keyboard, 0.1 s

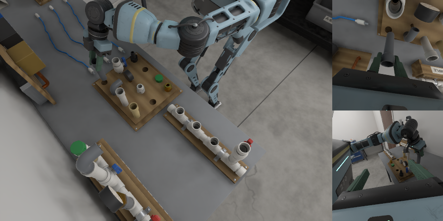R -219 490 872, 43 18 -88, -90 1 -44, 110. L -306 635 525, -34 88 -33, 69 -1 -73, 33. Base. Camera 1637, -4 89 45, 100 5 0

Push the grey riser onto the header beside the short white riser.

L> d17 r13 s8 x32
